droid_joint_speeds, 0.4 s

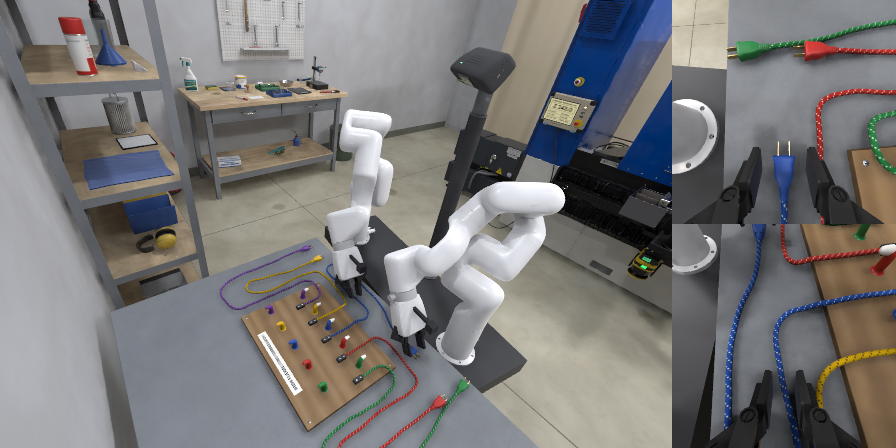R joints 19 0 36 148 90 22 -121, 293 38 32, -2 62 -79, 100 3 0, 24. L joints -11 -49 56 170 14 63 113, 240 306 40, -4 53 -85, 100 8 0, 46. Camera 770 698 858, -41 -72 -56, -89 45 8

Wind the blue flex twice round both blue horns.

[0.00, 0.02, 0.00, -0.01, 0.02, -0.01, -0.03, 0.73, 0.00, 0.00, 0.00, 0.00, 0.00, 0.00, 0.00, 0.48]
